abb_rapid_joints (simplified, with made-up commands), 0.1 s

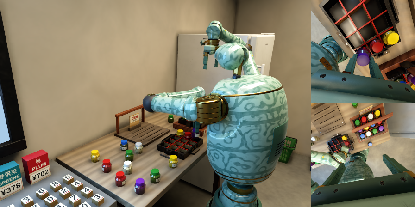R joints 148 39 -85 105 -100 145 -161, 332 -170 451, 0 0 -100, 0 -100 0, 110. L joints 93 9 -90 122 121 -114 24, 304 -15 103, 0 1 -100, 80 -60 -1, 35. Torso joints 282. Base. Camera -373 994 642, 67 -67 -31, -70 -71 1
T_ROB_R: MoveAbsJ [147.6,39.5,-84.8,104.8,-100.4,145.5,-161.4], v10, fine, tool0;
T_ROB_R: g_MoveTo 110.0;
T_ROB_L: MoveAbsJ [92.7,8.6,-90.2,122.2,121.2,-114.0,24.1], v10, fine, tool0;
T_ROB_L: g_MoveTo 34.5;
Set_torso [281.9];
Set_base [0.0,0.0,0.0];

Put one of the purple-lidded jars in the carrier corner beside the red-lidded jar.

T_ROB_R: MoveAbsJ [147.5,39.6,-84.8,104.8,-100.4,145.4,-161.4], v10, fine, tool0;
T_ROB_L: MoveAbsJ [91.2,7.6,-90.8,121.2,119.2,-113.5,23.8], v100, fine, tool0;
T_ROB_L: g_MoveTo 25.7;
Set_base [0.3,-0.1,0.0];
